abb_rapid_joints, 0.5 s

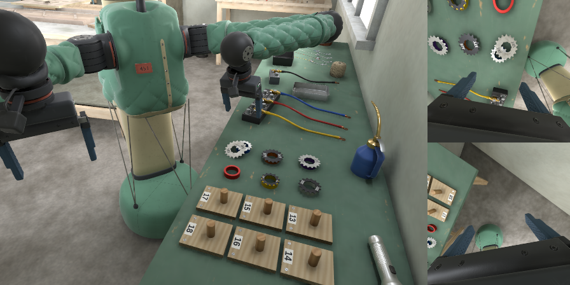R joints 91 52 -65 93 -88 116 -138, 800 -372 242, 0 0 -100, 0 -100 0, 110. L joints 106 41 -93 118 106 -106 21, 630 140 145, -10 24 -97, -83 -56 -5, 94. Torso joints 518. Camera 1276 -301 562, -73 38 -57, 46 89 1
T_ROB_R: MoveAbsJ [90.9,51.7,-64.6,93.5,-88.1,115.7,-137.7], vmax, fine, tool0;
T_ROB_R: g_MoveTo 110.0;
T_ROB_L: MoveAbsJ [105.5,40.9,-92.6,117.5,105.8,-105.8,21.4], vmax, fine, tool0;
T_ROB_L: g_MoveTo 94.0;
Set_torso [518.0];

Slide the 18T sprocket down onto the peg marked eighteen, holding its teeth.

T_ROB_R: MoveAbsJ [90.9,51.6,-64.6,93.5,-88.0,115.7,-137.6], vmax, fine, tool0;
T_ROB_L: MoveAbsJ [109.9,33.8,-102.8,115.2,104.0,-101.1,2.7], vmax, fine, tool0;
